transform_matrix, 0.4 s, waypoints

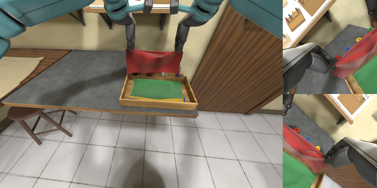R 672 -117 194, 7 0 -100, 100 -1 7, 0, tips 16 40 124, 21 53 125, 4 52 124. L 673 78 195, 7 0 -100, -100 1 -7, 0, tips 16 -40 124, 21 -54 125, 5 -53 124. Base. Head 4 46. Camera 260 5 352, 69 5 -72, 7 -100 0
right matrix: 0.008 0.998 0.066 0.672 1.000 -0.009 0.005 -0.117 0.005 0.066 -0.998 0.194; gripper: 0.000; thumb: 0.016 0.040 0.124; index: 0.021 0.053 0.125; middle: 0.004 0.052 0.124
left matrix: -0.008 -0.998 0.066 0.673 -1.000 0.008 -0.002 0.078 0.002 -0.066 -0.998 0.195; gripper: 0.000; thumb: 0.016 -0.040 0.124; index: 0.021 -0.054 0.125; middle: 0.005 -0.053 0.124
base: 0.000 0.000 0.000
head: 0.071 0.804

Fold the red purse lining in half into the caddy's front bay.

right matrix: 0.008 0.998 0.066 0.672 1.000 -0.009 0.003 -0.116 0.004 0.066 -0.998 0.194; thumb: 0.017 0.042 0.124; index: 0.021 0.052 0.125
left matrix: -0.008 -0.998 0.066 0.673 -1.000 0.008 -0.004 0.079 0.003 -0.066 -0.998 0.195; thumb: 0.017 -0.042 0.123; index: 0.021 -0.052 0.124
base: 0.000 -0.021 0.000
